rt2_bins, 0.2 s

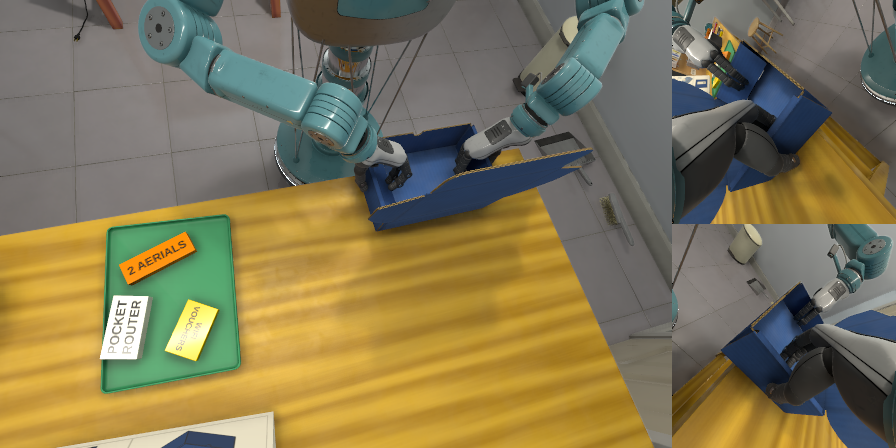R 477 -89 867, 24 1 -97, -2 100 0, 39, tips 15 22 124, 21 76 125, 4 76 125. L 475 139 844, 22 19 -96, -2 98 19, 19, tips 15 -30 124, 21 -64 125, 4 -64 125. Base. Camera 719 -303 1449, -28 19 -94, 23 97 12

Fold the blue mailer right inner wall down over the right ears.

0 131 131 128 128 129 127 196 128 129 129 128 126 128 128 127 128 129 130 128 113 127 126 205 128 128 128 128 128 128 128 128 128 128 128 128
